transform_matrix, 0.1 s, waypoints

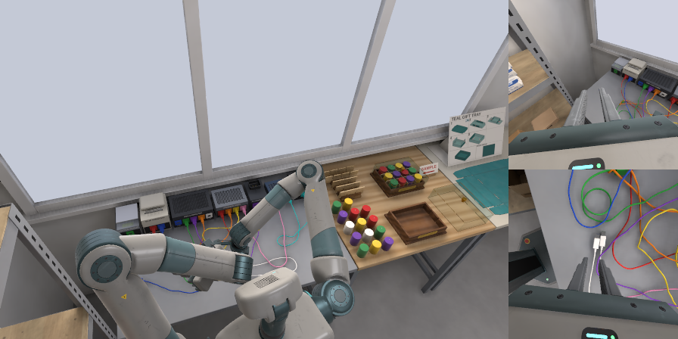R 446 -71 66, 6 10 -99, 86 -51 0, 27. L 366 155 403, 64 51 -57, 62 -79 0, 30. Base. Camera -183 212 1348, 61 -35 -71, -47 -88 3
right matrix: 0.504 0.862 0.061 0.446 0.855 -0.507 0.105 -0.071 0.122 -0.001 -0.993 0.066; gripper: 0.027
left matrix: 0.449 0.619 0.644 0.366 0.358 -0.785 0.505 0.155 0.818 0.004 -0.575 0.403; gripper: 0.030
base: 0.000 0.000 0.000

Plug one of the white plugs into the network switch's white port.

right matrix: 0.483 0.875 0.031 0.425 0.873 -0.484 0.052 -0.105 0.060 0.002 -0.998 0.061; gripper: 0.015
left matrix: 0.449 0.619 0.644 0.366 0.358 -0.785 0.505 0.155 0.819 0.004 -0.574 0.403
base: 0.000 0.000 0.001
